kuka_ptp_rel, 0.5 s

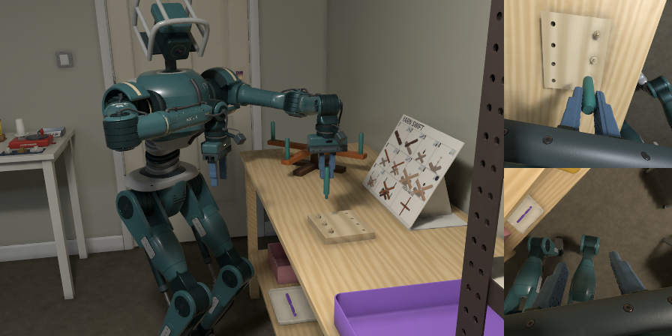R joints 93 42 -89 128 93 -90 68, 331 -121 172, 0 1 -100, 33 -95 -1, 58. L joints 84 11 -73 57 76 -100 -3, 584 80 175, 0 -1 -100, -73 -68 0, 17. Torso joints 368. Base. Camera 1302 -1168 659, -60 74 -31, 79 62 -3

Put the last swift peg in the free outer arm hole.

R: PTP_REL {A1 -0.01, A2 0.06, A3 0.00, A4 0.01, A5 -0.01, A6 0.02, A7 -0.04}
L: PTP_REL {A1 0.01, A2 -0.05, A3 -0.01, A4 -0.05, A5 -0.01, A6 0.00, A7 0.00}
L: GRIP(0.0)
SET_base({forward -18.4, left 24.7, turn_left -2.33})
